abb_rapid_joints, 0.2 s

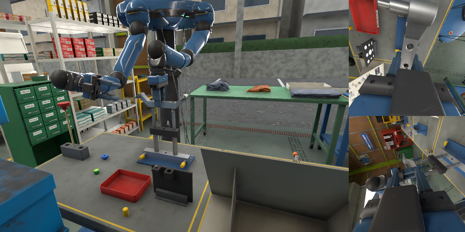R joints 42 37 68 80 -112 10, 582 -395 1100, 37 89 -25, -8 -24 -97, 44. L joints -43 56 48 0 -104 -87, 551 -219 1028, 0 0 -100, -77 64 0, 30. Torso joints 714. Base. Camera 1345 -388 1231, -91 27 -31, 30 95 -4
T_ROB_R: MoveAbsJ [42.2,36.9,68.2,80.2,-112.1,9.8], vmax, fine, tool0;
T_ROB_R: g_MoveTo 43.6;
T_ROB_L: MoveAbsJ [-42.7,56.4,48.1,0.1,-104.2,-87.4], vmax, fine, tool0;
T_ROB_L: g_MoveTo 29.8;
Set_torso [714.5];
Set_base [0.0,0.0,0.0];

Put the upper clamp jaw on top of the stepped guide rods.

T_ROB_R: MoveAbsJ [42.2,36.8,68.4,80.3,-112.1,9.9], vmax, fine, tool0;
T_ROB_L: MoveAbsJ [-42.7,55.9,47.1,0.1,-102.8,-87.3], vmax, fine, tool0;
T_ROB_L: g_MoveTo 0.0;
Set_base [-0.1,0.0,0.0];
